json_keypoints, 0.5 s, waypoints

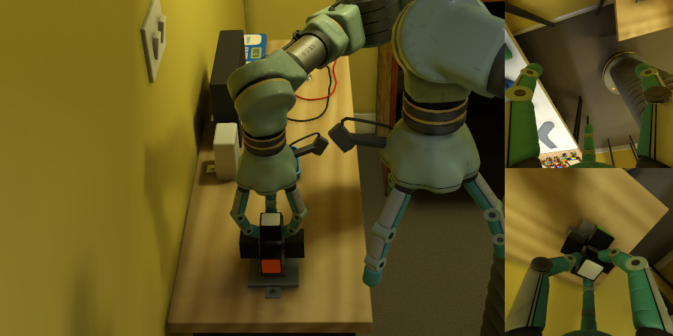R 622 -65 98, 0 0 -100, 27 96 0, 29, tips 0 -19 145, 22 12 146, -21 11 146. L 512 230 305, 0 0 -100, 0 -100 0, 142, tips 0 82 147, 71 -41 147, -71 -41 147. Camera 783 786 862, -13 -79 -60, -97 21 -7
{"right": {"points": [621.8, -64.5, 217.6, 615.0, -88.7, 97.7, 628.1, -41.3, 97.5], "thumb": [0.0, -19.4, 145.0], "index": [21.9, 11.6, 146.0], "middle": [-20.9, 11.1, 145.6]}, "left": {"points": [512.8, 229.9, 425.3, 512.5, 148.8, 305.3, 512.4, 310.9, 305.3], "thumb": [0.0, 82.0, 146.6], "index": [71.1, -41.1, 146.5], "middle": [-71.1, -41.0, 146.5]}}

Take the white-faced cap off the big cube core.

{"right": {"points": [621.0, -64.4, 229.1, 616.9, -81.3, 109.1, 625.6, -48.1, 109.1], "thumb": [0.0, -0.7, 135.0], "index": [-7.1, -2.4, 127.9], "middle": [7.1, -1.8, 128.5]}, "left": {"points": [512.4, 229.8, 425.4, 512.3, 148.8, 305.3, 512.3, 310.9, 305.4]}}
